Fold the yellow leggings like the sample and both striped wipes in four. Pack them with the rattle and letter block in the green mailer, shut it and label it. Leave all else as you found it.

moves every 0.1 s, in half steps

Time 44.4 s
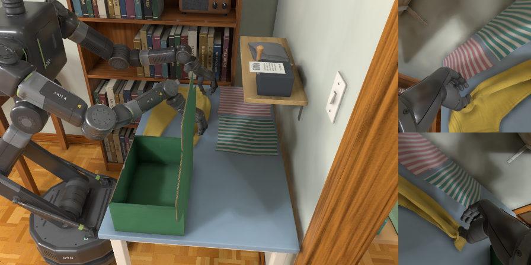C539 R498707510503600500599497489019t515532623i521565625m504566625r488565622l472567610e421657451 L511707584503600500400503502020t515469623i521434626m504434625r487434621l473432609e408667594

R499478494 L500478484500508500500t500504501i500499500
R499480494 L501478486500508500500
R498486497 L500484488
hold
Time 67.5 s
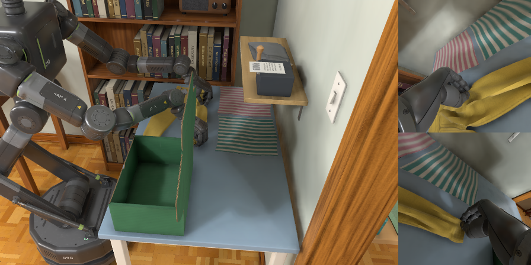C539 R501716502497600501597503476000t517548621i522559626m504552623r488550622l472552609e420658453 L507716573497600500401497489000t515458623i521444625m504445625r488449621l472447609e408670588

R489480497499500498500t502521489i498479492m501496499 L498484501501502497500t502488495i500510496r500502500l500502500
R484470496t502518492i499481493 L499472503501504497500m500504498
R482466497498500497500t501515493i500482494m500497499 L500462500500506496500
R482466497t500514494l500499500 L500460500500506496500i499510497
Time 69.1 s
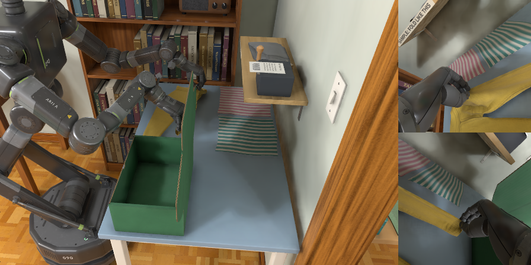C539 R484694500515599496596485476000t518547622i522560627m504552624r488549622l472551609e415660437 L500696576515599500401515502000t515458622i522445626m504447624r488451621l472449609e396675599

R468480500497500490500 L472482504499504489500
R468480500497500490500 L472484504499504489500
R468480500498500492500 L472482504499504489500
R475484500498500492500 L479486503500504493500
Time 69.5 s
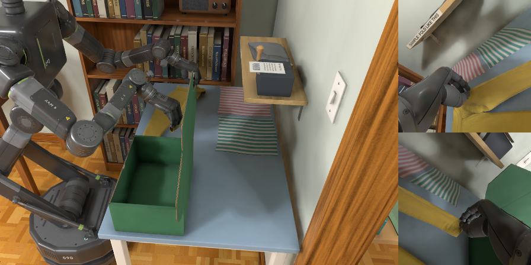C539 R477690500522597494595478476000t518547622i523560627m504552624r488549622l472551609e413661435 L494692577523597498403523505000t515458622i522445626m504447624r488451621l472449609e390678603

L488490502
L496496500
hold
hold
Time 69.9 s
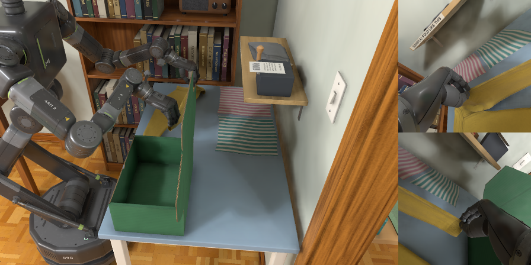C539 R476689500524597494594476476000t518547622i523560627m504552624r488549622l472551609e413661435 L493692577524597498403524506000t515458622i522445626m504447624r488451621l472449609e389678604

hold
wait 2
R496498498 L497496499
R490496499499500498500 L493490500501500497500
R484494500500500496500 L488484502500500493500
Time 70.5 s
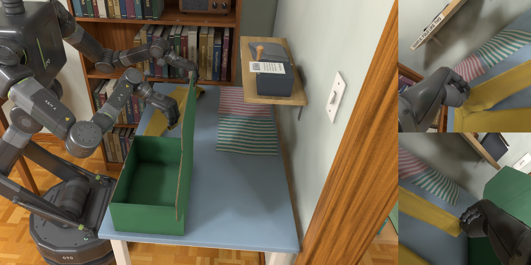C539 R475689500524597494594475476000t518547622i523560627m504552624r488549622l472551609e413661435 L493691577524597498403524506000t515458622i522445626m504447624r488451621l472449609e388678604

R480494502499500494500 L483480503500502493500
R480494502499500494500 L481478504500502493500
R480494502499502494500 L483478503499502494500
R480496502498500492500 L483482503499502494500
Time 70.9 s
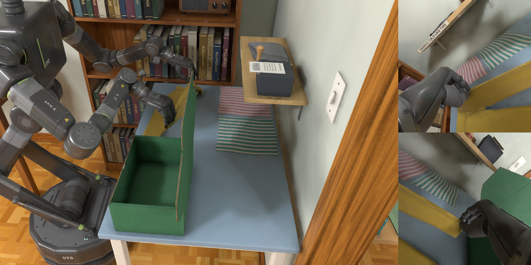C539 R472688501528596493593472477000t518547622i523560627m504552624r488549622l472551609e412662435 L490688578529596498404529507000t515458622i522445626m504447624r488451621l472449609e385679606

R476504502497500490500e496504498 L477490504500502491500
R471510502497498490500 L466498505500502488500
R468514504499498489500 L459504505500502488500
R467516503498498488500 L459504505498500488500
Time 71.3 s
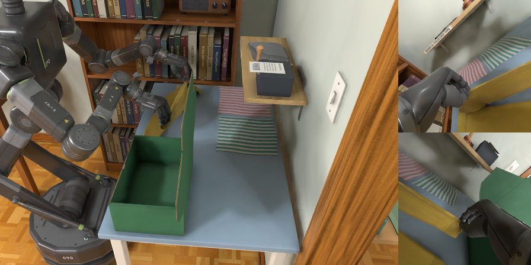C539 R467690502534594492591465478000t518547622i523560627m504552624r488549622l472551609e410664434 L484687579535593497407535508000t515457622i522445626m504447624r488451621l472449609e378681609

R467516503498500488500 L461506504498500488500e445510517
R469516502496498489500 L463508503499502489500e445508517
R471520502497498490500 L464514505500502488500
R476524502499498489500 L468520504500502488500
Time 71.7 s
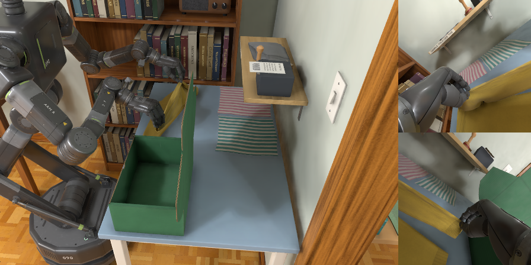C539 R462693502541591490588458480000t518547622i523560627m504552624r488549622l472551609e407667434 L478688579542591496410542508000t515457622i522445626m504447624r488451621l472449609e367683611

R478526501498498488500 L469522502499502489500
R479528500498496488500 L470522503499502489500
R479528500498496488500 L467522503498502488500
R479526500499496489500e488508495 L469524502499502487500
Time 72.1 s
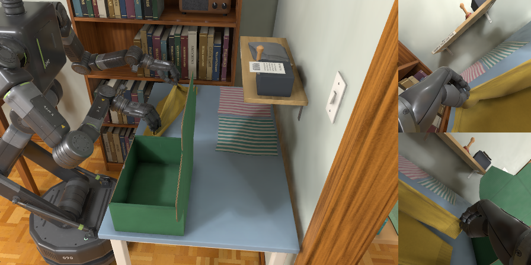C539 R458699503549586490584449482000t518547622i523560627m504552624r488549622l472551609e404670433 L471693580550587494414550509000t515457622i522445626m504447624r488451621l472449609e356684612

R481524499497498490500 L473524501500502488500
R486520499497498490500 L478526501500502491500
R486520499499498489500 L480528502500502491500
R487520501499498489500 L480528502499504489500
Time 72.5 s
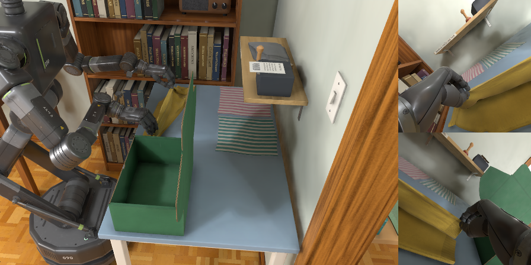C539 R455703503556582489581443485000t518547622i523560627m504552624r488549622l472551609e402672433 L467698581556583493418556510000t515457622i522445626m504447624r488451621l472449609e347685610

R486520499499498489500 L480526502499504489500
R488518500500498491500 L483524503500504491500
R493512500 L489516501499502494500
R497504499499500498500
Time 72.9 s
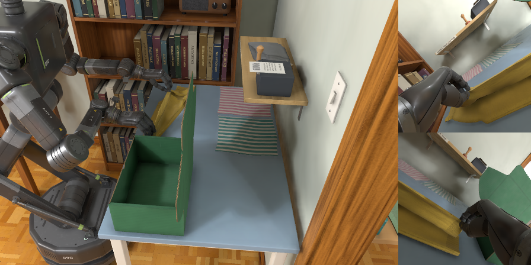C539 R452707503561579489578439486000t518547622i523560627m504552624r488549622l472551609e399674433 L464703581561579491422562512000t515457622i522445626m504447624r488451621l472449609e341684610

hold
hold
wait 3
R503500498 L503500498
hold
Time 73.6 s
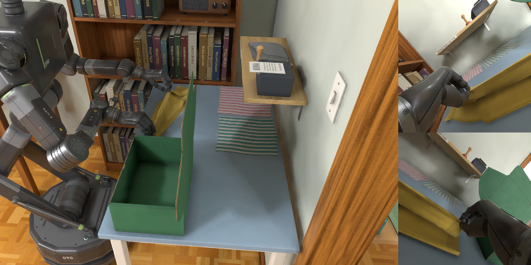C539 R452707503561579489578438486000t518547622i523560627m504552624r488549622l472551609e399674433 L464703581561579491422562511000t515457622i522445626m504447624r488451621l472449609e341684610

hold
hold
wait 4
R492504498501500497500 L497506499
R484508500500500496500 L494512501501500497500
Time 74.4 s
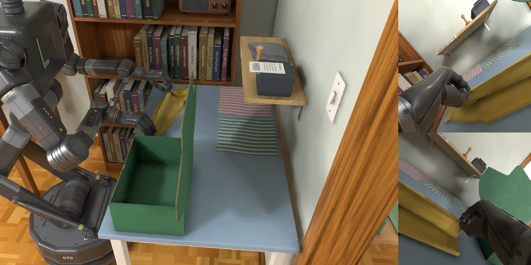C539 R452707503561578489577438486000t518547622i523560627m504552624r488549622l472551609e399674433 L464704581561579491422562511000t515457622i522445626m504447624r488451621l472449609e341685609

R478510501500500496500 L491518500500500496500
R477508504500500496500e495506507 L491516500499500494500
R476510502500500496500 L491516500499500494500
R479510500500500496500 L492516502500500496500
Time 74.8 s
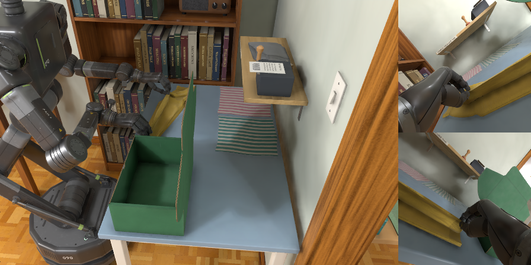C539 R448709504564576489575435486000t518547622i523560627m504552624r488549622l472551609e398675434 L462707581564576490425565511000t515457622i522445626m504447624r488451621l472449609e338685607

R479512500500500496500 L494518501500500496500
R480510502500500496500e481516506 L493514500500500496500
R487506501498500497500e482514505 L495510499
hold
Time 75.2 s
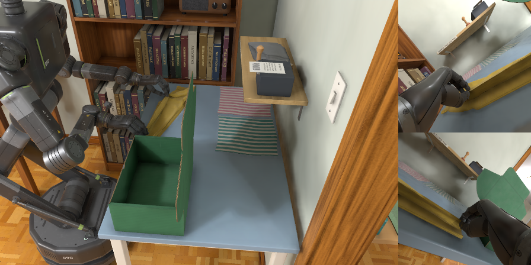C539 R444711504566574488573433487000t518547622i523560627m504552624r488549622l472551609e394678435 L460710581566575490426567511000t515457622i522445626m504447624r488451621l472449609e335685606

hold
R502500499
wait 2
Lt501488496
Rt498504498i498489496m500501500r500503500l500503500 Lt501494498i499506497m501500500r500497500l500497500
Rt497493501i498497498m500506501r500508500l499507500 Lt500504501i499498499m500495501r500491500l500492500
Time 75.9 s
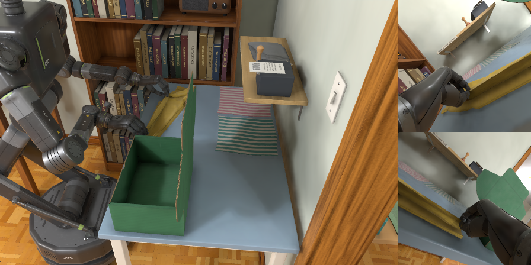C539 R444711504566574488573433487000t518547622i522560627m504553624r488550622l472552609e394678435 L460710581566575490426567511000t515457623i522445626m504446624r488450621l472448609e335685606

Rt497485502i499502498m500509501r500509499l500509500 Lt500511502i499494500m500492501r500489500l500489500
Rt497484503m500509501r500508499l500507500 Lt500512502i499493500m500492501r500491500l500492500
Rt498489501i500504500r500507500l500507500 Lr500494500l500494500
Rt500496500m500502500l500505500 Lm500498500
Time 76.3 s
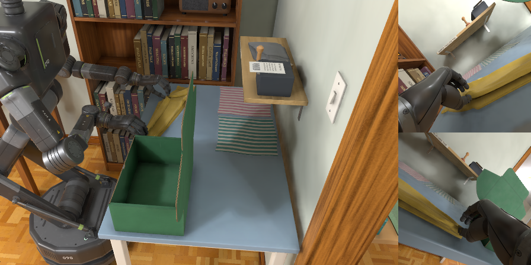C539 R444711504566574488573433487015t515532625i521562625m504562625r488561621l472562609e394678435 L461710581566575490426567511015t515468624i521438625m504438626r488438621l472437609e335685606

Lt500501500
hold
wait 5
L500500500
R491498500 L491500500
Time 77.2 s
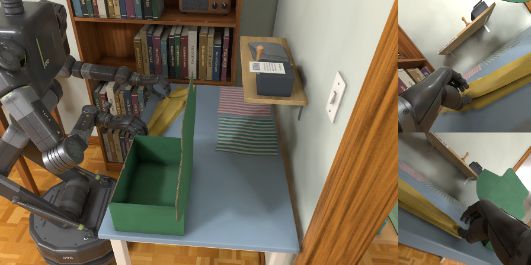C539 R444711504566574488573433487017t515531624i521562625m504563625r488563621l472565609e394678435 L460710581566575490426567511017t515469624i521437625m504437625r488437621l472435609e335685606

R482498501e482512501 L483498503
R476498502e473516501 L476496502
R476498502e471516502 L474498503
R477498504e474514503 L476498502
